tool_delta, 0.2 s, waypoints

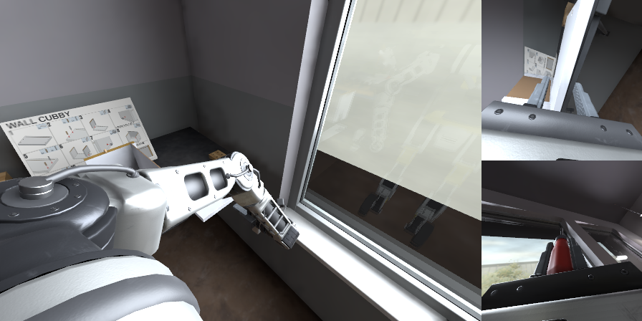R 364 184 -117, 37 -90 -24, 12 30 -95, 27. L -16 522 481, -71 8 70, 5 100 -5, 45. Base. Head 46 35. Camera 1339, 0 58 82, 100 0 0

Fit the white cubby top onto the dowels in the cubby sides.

R500500500500500500490 L499506524508501500500 B500500500 E500500
